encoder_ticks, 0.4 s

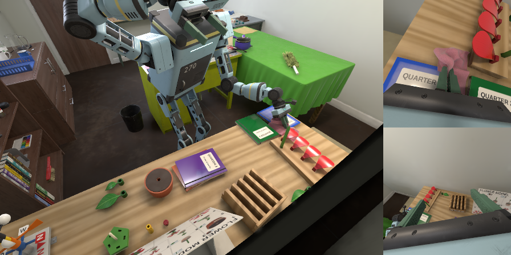R joints 26 127 36 120 101 -54 -135, 457 -284 627, 86 12 -50, 17 -98 6, 110. L joints 46 -8 9 79 4 -64 159, 651 211 36, 64 -15 -75, -22 -98 1, 3. Torso joints 447. Base. Camera 819 -727 796, -53 49 -69, 71 71 -4
2347,3489,2462,3416,3196,1436,514,110,2573,1960,2145,2950,2090,1322,3855,3,447,0,0,2048

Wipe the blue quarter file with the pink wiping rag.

2345,3492,2463,3415,3196,1437,515,110,2639,2057,2220,2842,2187,1340,3771,0,447,0,0,2048
